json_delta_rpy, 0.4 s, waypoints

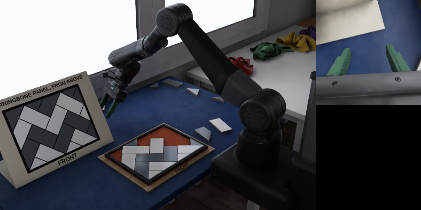R 715 165 59, 10 60 -79, 99 -17 0, 64. Base. Camera -539 1053 903, 63 -61 -47, -70 -72 -1

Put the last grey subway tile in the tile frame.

{"arm": {"position": {"x": 19.1, "y": -141.3, "z": -1.9}, "rotation": {"roll": -10.7, "pitch": 1.8, "yaw": -20.8}}, "base": {"forward": 0.0, "left": 0.1, "turn_left": 0.0}}
